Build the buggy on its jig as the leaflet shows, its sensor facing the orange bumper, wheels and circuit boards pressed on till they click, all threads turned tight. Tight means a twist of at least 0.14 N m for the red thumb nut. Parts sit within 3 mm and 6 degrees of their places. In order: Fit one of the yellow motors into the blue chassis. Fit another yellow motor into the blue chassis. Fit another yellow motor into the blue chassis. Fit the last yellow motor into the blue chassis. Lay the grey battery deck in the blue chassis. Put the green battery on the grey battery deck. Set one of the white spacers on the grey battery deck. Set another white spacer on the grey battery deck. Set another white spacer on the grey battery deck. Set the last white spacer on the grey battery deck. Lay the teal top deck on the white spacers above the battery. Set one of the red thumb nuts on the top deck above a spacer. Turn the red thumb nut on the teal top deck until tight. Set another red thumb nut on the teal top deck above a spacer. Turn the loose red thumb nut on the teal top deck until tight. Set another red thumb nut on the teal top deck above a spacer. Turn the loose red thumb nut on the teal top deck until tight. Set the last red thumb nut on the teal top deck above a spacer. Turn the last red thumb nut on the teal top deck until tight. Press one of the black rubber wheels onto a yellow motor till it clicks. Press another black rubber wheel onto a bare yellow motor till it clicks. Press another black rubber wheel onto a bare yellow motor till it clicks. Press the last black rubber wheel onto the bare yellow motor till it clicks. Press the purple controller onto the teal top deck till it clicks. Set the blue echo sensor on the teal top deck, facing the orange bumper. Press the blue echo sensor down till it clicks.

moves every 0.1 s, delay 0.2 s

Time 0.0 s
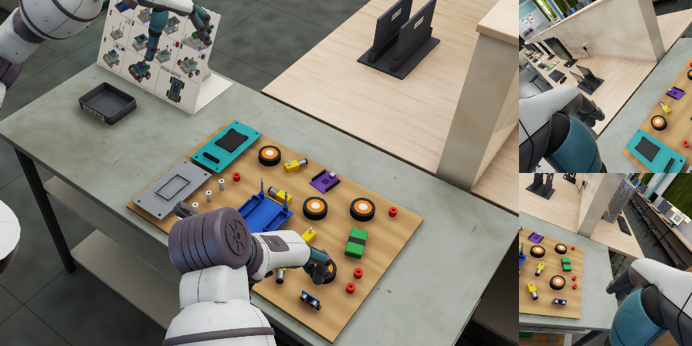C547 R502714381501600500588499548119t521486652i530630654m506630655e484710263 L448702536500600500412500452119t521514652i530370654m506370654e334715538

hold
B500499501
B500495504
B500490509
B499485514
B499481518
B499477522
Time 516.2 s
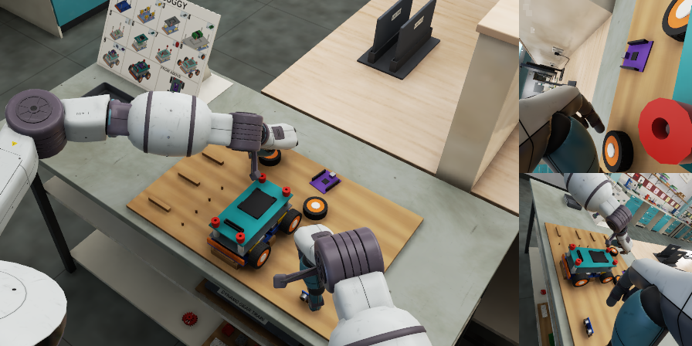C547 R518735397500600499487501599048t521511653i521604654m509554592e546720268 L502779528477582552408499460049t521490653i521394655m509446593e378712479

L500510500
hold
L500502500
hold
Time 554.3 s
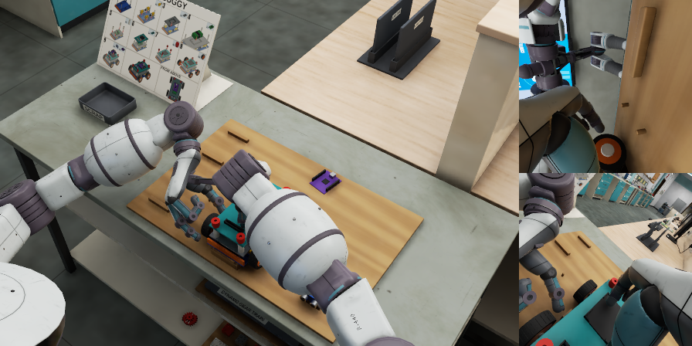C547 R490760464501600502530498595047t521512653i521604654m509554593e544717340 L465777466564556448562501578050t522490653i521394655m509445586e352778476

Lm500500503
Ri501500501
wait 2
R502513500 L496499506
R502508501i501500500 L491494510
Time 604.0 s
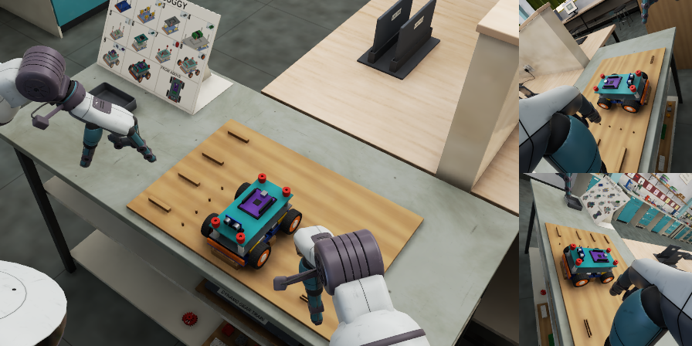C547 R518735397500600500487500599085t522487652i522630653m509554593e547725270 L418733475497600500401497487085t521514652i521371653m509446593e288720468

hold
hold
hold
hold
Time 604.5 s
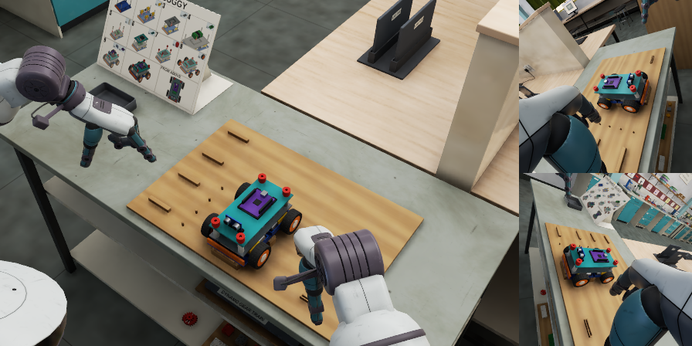C547 R518735397500600500487500599085t522487652i522630653m509554593e547725270 L418733475497600500401497487085t521514652i521371653m509446593e288720468

done
